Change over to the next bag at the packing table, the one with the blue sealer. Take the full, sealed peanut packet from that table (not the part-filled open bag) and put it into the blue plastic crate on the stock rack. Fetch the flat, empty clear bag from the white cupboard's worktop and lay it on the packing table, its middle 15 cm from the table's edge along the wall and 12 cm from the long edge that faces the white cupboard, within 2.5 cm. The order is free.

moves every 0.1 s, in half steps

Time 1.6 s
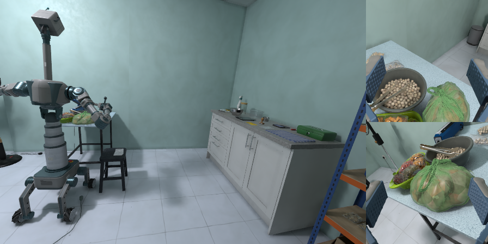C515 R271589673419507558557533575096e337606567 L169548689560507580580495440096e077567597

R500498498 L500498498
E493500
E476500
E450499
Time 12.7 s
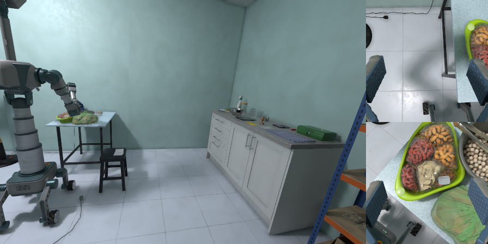C515 R181581686444571542559499581096e248599618 L095567680490576564599499517096e053543588

B492500500
B483500497
B471502495
B460503493
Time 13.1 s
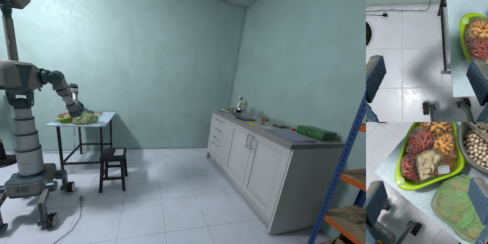C515 R189582680443571542560501580096e251599611 L103566674490576564599500516096e056543583

B451504492
B444503491
B438502489
B434501489
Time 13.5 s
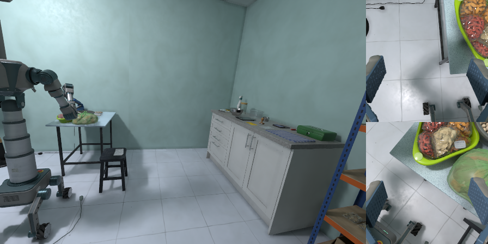C515 R196581654445571544562500578096e257599586 L110567651492576564599500513096e061543562

B433501489
B434501489
B437502489
B442502490
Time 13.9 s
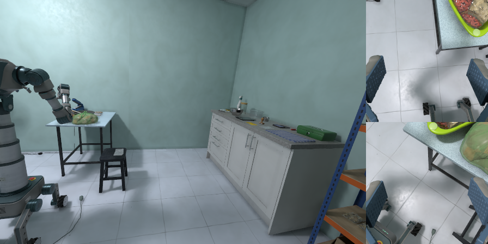C515 R208581626446570546565500576096e266599556 L122566626494576565600500510096e069543539

B448502492
B456502493
B467501494
B478500496
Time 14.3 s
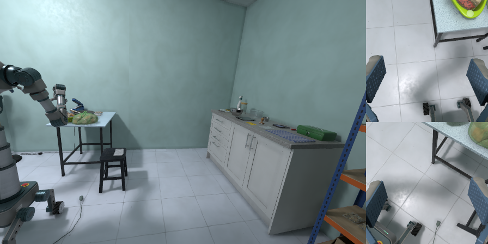C515 R213581609447570547566499575096e271599536 L128566610495576565600500508096e074543523

B489500498
B497498498
B500491494
B499482488
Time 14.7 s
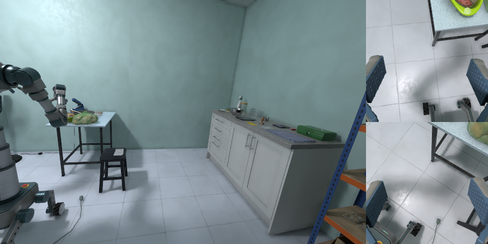C515 R216581608448571548567499574096e273599533 L131567611497576565600499506096e076543522

B498473482
B497465476
B496458470
B495451466
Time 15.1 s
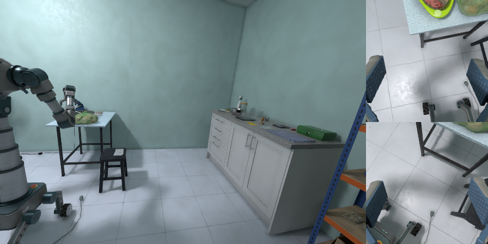C515 R243581608452571552573500569096e292599529 L158566618501576565600500498096e095543533

B495445461
B494441458
B493437454
B492433452
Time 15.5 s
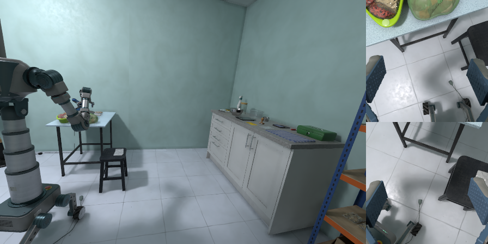C515 R286581604459571557581500559096e322599519 L203566625510576564599500485096e127543548

B492431451
B491429450
B491430450
B492430450
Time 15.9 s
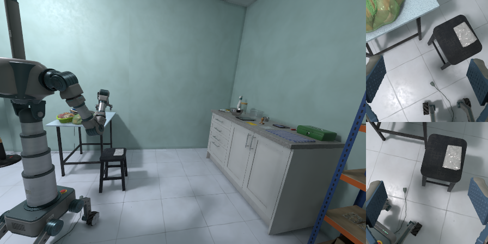C515 R334582592468571563589500546096e357599503 L255566625519576562596500471096e168543560

B492432451
B493435454
B493440457
B494445460
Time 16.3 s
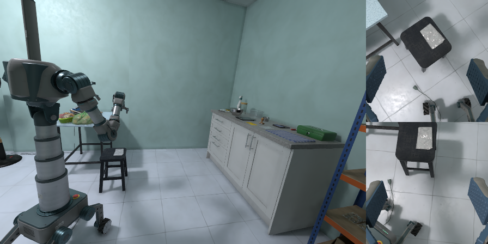C515 R376582575476570567594500533096e386599484 L302566618527576559591500458096e207543566

B495451464
B496457469
B496464475
B497472480
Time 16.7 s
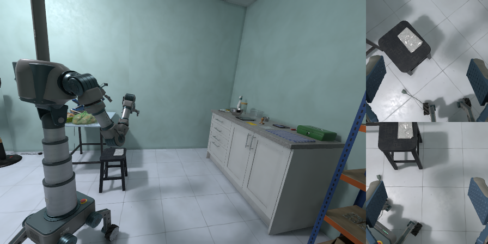C515 R402582561482570569597500525096e405599469 L332566610532576556587500450096e234543567

B498480486
B499488492
B501495496
B505497496
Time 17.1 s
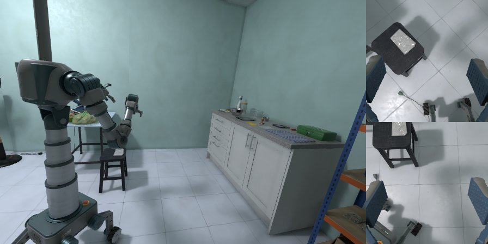C515 R407581557484570569597500523096e410599464 L339566608533576556586500448096e242543566

B510495493
B517491488
B523486483
B529482478
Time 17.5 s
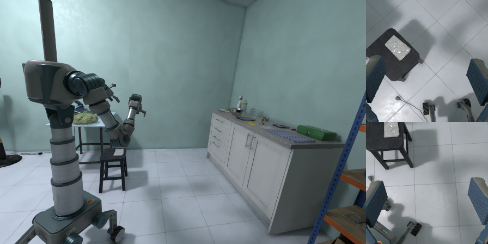C515 R417581560487571569598499518096e416599465 L350567614536576554583499445096e252543574

B534479473
B539477469
B543474466
B548471462
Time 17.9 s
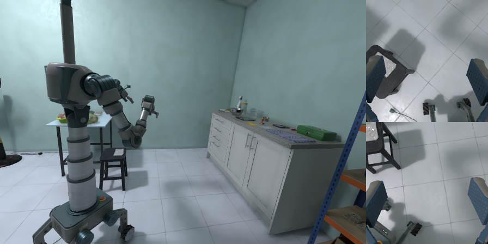C515 R444581561494571571600500509096e432599467 L383566621541576550578500437096e279543591

B552469459
B555467457
B557465455
B559463453
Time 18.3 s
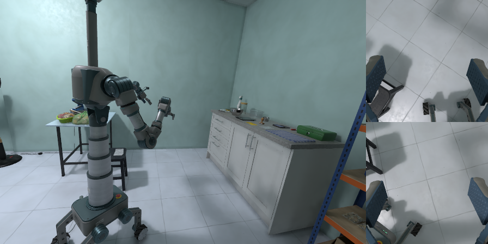C515 R479581561503571571600500496096e455599468 L427567628547576544569500427096e319543611

B561462452
B562461451
B562461450
B561462451
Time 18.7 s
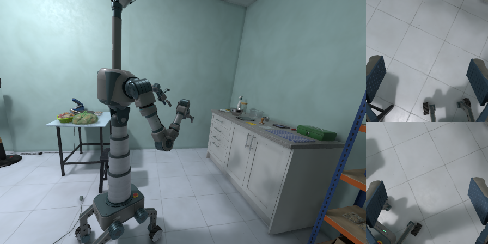C515 R519582554514571569598500481096e481599466 L477567628553576537557500418096e367543627

B561463452
B559463453
B557465455
B554467457
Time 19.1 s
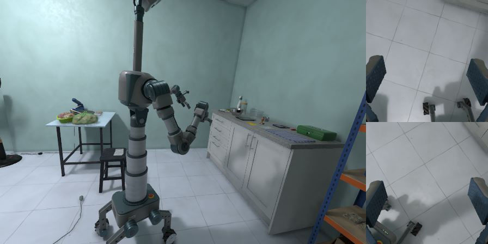C515 R555581542523571567595500468096e505599461 L524566622558576529545500411096e415543636

B551469460
B546471463
B543474466
B538477470
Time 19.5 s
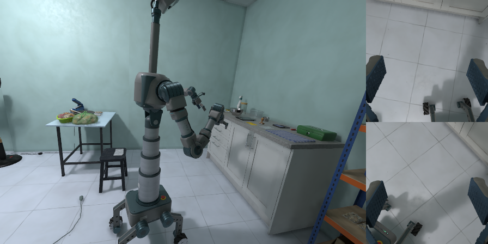C515 R581582529530571564591500458096e524599454 L559566612560576523535500406096e454543639

B533480474
B528483478
B522487483
B515491488
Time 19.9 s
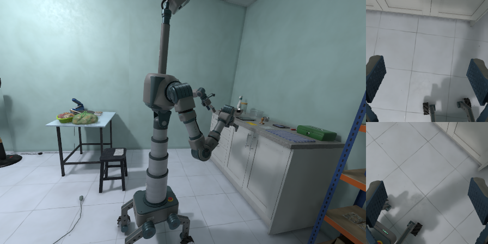C515 R596582520534571562588500452096e534599448 L579566604562576519530500404096e478543638

B509495493
B505498497
B505500499
B510500499
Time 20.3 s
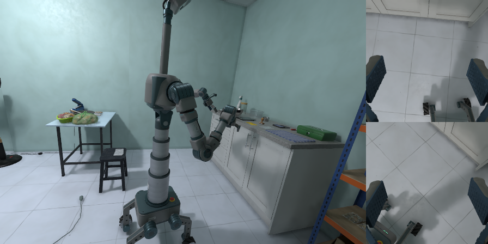C515 R598581520535570562587500451096e537599448 L582566604562576519529500404096e483543638

B518500498
B526500497
B534500496
B540500495
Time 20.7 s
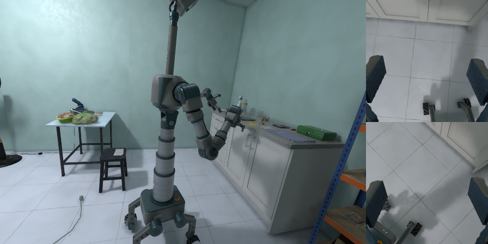C515 R610581524535571561587500450096e546599452 L594566608562576518528500404096e494543642

B547500494
B552501494
B557501493
B562500492
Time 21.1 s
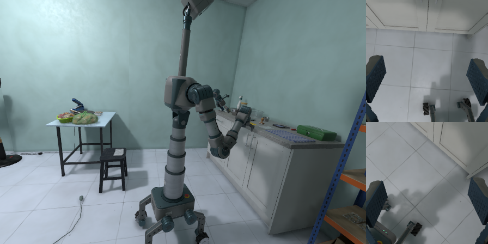C515 R631581531537571561586500448096e565599460 L617566615563576516526500403096e517543651

B565500492
B568500492
B570500491
B572500491
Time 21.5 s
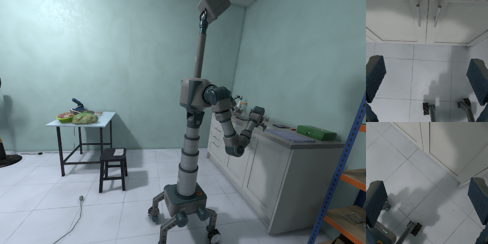C515 R659581539538571560584500446096e591599469 L647566624563576515523500403096e547543661

B573500491
B573500491
B571500491
B570500491
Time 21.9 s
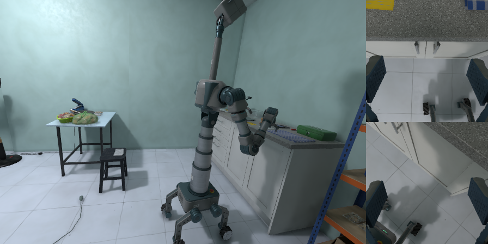C515 R688581547540571559583500444096e618599479 L679566632563576513520500402096e579543672

B567500491
B563500492
B558500493
B554500494
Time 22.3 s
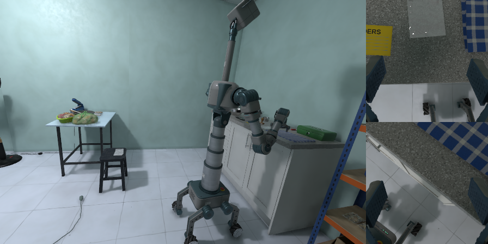C515 R714582553541571558582500442096e643599487 L706567638564576512518500402096e609543681

B548500494
B542500494
B536500495
B529500497
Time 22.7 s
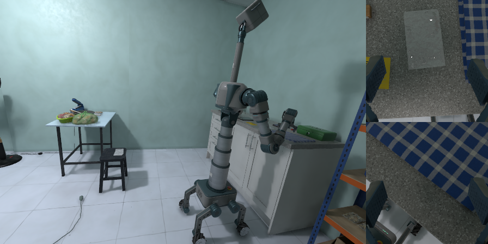C515 R730582556542571557581500441096e659599491 L724567642564576511517500401096e629543686

B521500498
B514501498
hold
hold
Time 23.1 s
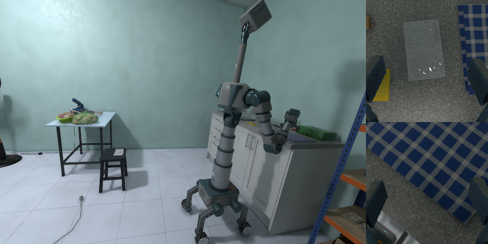C515 R735582557542571557580500441096e665599493 L729567643564576510516500401096e636543689

hold
hold
hold
L506510501500498502460
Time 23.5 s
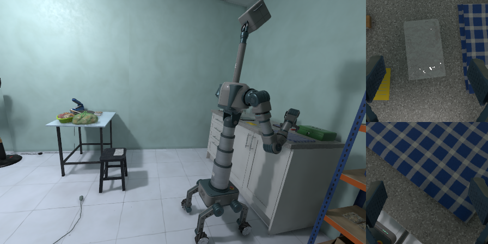C515 R735581557542571557580500441096e665599493 L729567643564576510516500401096e635543688

L510522501499496504460
L520542505499492508460
L529560508496490512460
L535570509496488516474
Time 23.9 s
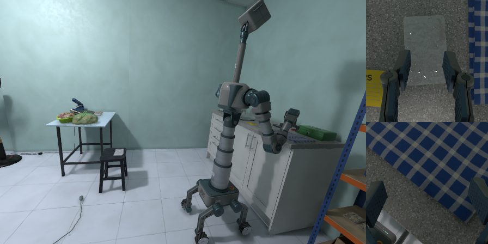C515 R735581557542571557580500441096e665599493 L734578645557581513522499403036e639546685

L535574509496488516500
L531568508496490512500
L523558507499492510500
L516544504499494506500
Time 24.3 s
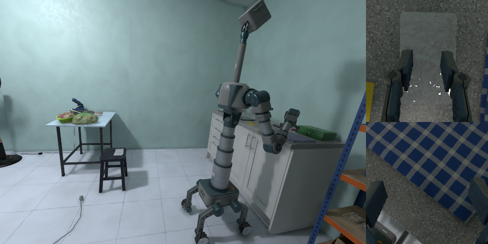C515 R735581557542571557580500441096e665599493 L741592646548586515529500404035e645550679

L508532501500496502500
L502526500
L502526500
L502524500
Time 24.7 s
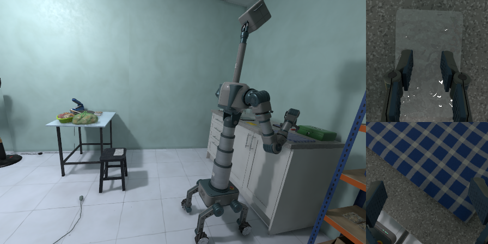C515 R735581557542571557580500441096e665599493 L742599647547587515531500405035e646553677

L500520500
L498510498
hold
L498506500
hold
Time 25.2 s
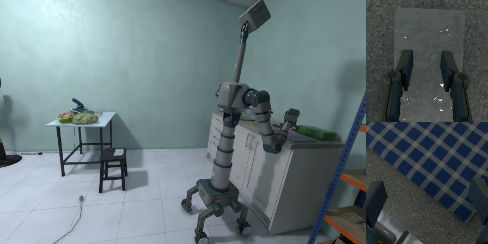C515 R735581557542571557580500441096e665599493 L742600647548586516530500405035e646554677

hold
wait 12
L498508500
L498510500500500502490
L498510500500500502490
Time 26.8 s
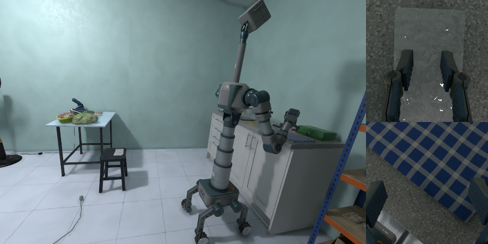C515 R735581557542571557580500441096e665599493 L742600647548586515531500405031e646554677

L498510500500500502490
L498510498500500502490
L498510500500500500490
L498510500498500500492
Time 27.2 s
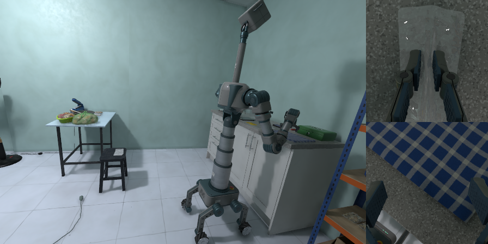C515 R735581557542571557580500441096e665599493 L742600647548586516531501405014e646554677

hold
L498510500500500502497
hold
hold
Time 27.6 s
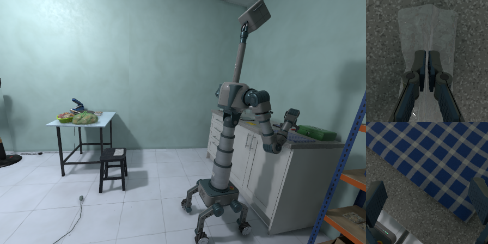C515 R735581557542571557580500441096e665599493 L742601647548586516531500405003e646554677

L496506499
L496496499
L496484499
L498462500
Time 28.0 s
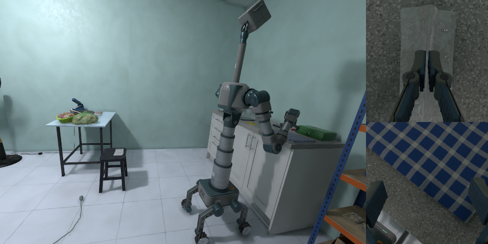C515 R735582557542571557580500441096e665599493 L742600647548587516531500405003e646554677

L496442499
L490436497500504502500
L483438494500508500509
L469446490500516498500
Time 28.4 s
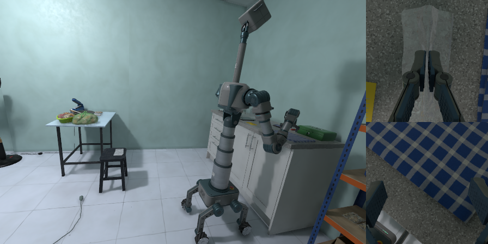C515 R735581557542571557580500441096e665599493 L741587646548587514528500404004e646549680

L455458486500522498500
L448472483500526498500
L446482483500528498500
L459490487500522498500
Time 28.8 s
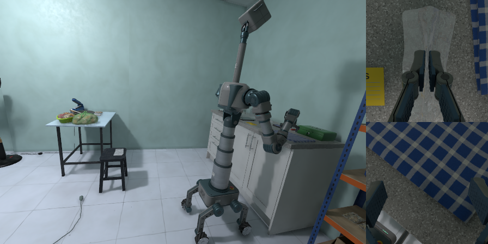C515 R735581557542571557580500441096e665599493 L730581643552585506510500401004e638546686

L475494491498514498500
hold
L496498497
hold
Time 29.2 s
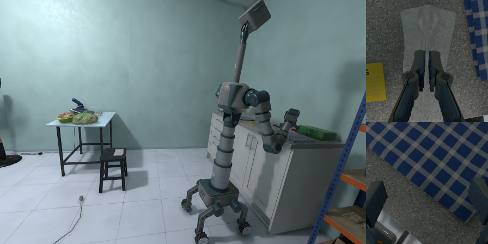C515 R735581557542571557580500441096e665599493 L727581642553585502504499400004e635546688

hold
hold
hold
hold
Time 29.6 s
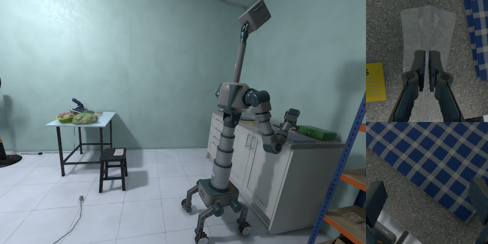C515 R735581557542571557580500441096e665599493 L728581642553585502504499400004e635546688

hold
hold
hold
hold
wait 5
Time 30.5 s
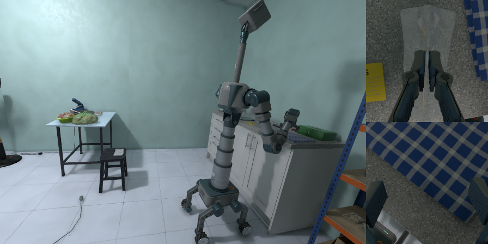C515 R735581557542571557580500441096e665599493 L728581642553585502504499400004e635546688

hold
hold
hold
hold
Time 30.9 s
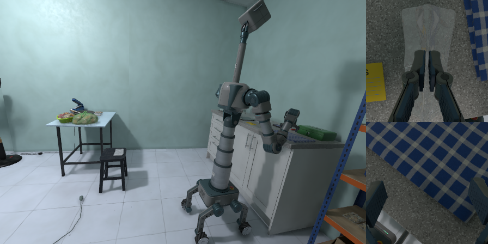C515 R735581557542571557580500441096e665599493 L728581642553585502504499400004e635546688

hold
hold
hold
hold
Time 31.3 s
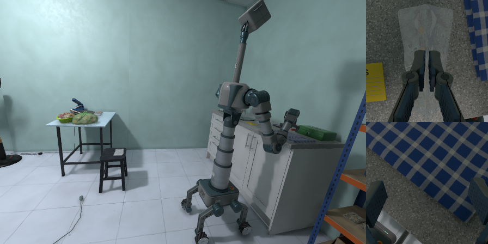C515 R735581557542571557580500441096e665599493 L728581642553585502504499400004e635546688

hold
hold
hold
hold
hold
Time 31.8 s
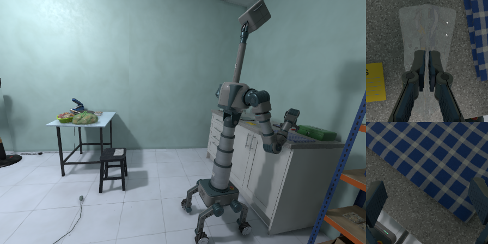C515 R735581557542571557580500441096e665599493 L728581642553585502504499400004e635546688

hold
hold
hold
hold
hold
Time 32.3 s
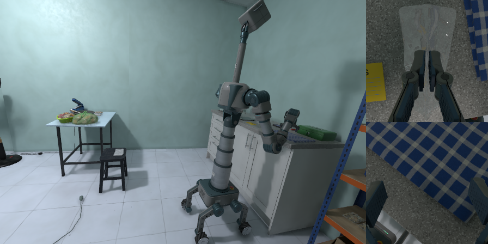C515 R735581557542571557580500441096e665599493 L728581642553585502504499400004e635546688

hold
hold
hold
hold
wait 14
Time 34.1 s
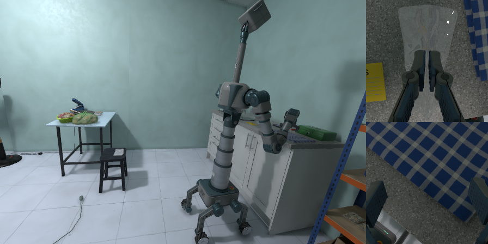C515 R735581557542571557580500441096e665599493 L728581642553585502504499400004e635546688

B496501501
B487502505
B476503509
B465504513
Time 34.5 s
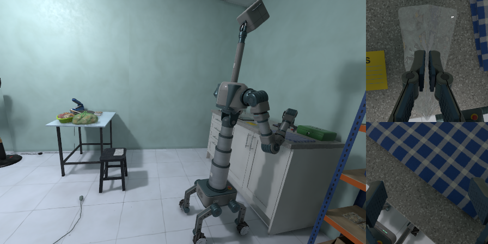C515 R728582558541571558582500442096e661599493 L720581643552585503506499400004e627546687

B454506517
B445506520
B439507521
B436507523
